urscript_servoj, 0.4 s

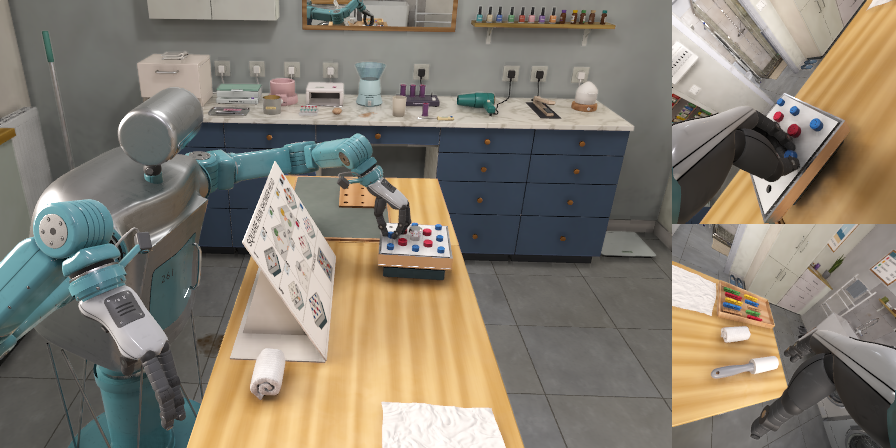R joints 145 84 -82 95 -106 105 -148, 466 -553 1072, 0 0 -100, 87 -50 0, 96, tips 15 -12 123, 21 106 124, 4 106 125. L joints 100 52 -64 102 64 -83 42, 632 266 920, 0 0 -100, -100 6 0, 9, tips 17 -35 124, 24 -59 125, 7 -59 125. Torso joints 135. Base. Camera 836 -1047 1588, -23 87 -44, 97 26 1
servoj([2.5232, 1.4716, -1.4265, 1.6637, -1.8556, 1.8306, -2.5871]) # right
rq_move(0) # right
set_thumb([0.015, -0.012, 0.123]) # right
set_index([0.021, 0.106, 0.124]) # right
set_middle([0.004, 0.106, 0.125]) # right
servoj([1.7500, 0.9133, -1.1196, 1.7729, 1.1238, -1.4461, 0.7256]) # left
rq_move(231) # left
set_thumb([0.017, -0.035, 0.124]) # left
set_index([0.024, -0.059, 0.125]) # left
set_middle([0.007, -0.059, 0.125]) # left
set_torso([0.135])
set_base([0.000, 0.000, 0.0000])

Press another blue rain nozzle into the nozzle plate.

servoj([1.7532, 0.9093, -1.1184, 1.7675, 1.1265, -1.4524, 0.7203]) # left
rq_move(230) # left
set_thumb([0.017, -0.034, 0.124]) # left
set_index([0.024, -0.060, 0.124]) # left
set_middle([0.007, -0.060, 0.124]) # left
set_base([0.000, 0.000, 0.0002])
